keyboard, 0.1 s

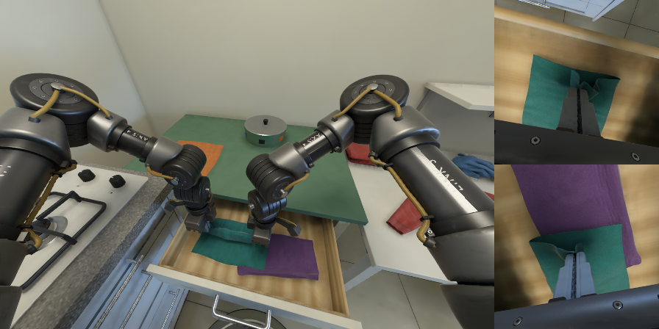R 46 537 244, -1 100 0, -22 0 -98, 2. L -143 543 286, 0 100 0, 22 0 98, 2. Base. Head -1 41. Camera 1318, 0 66 75, 100 0 0

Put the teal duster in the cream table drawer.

R> a1 f2 s5 L> a1 f2 s5
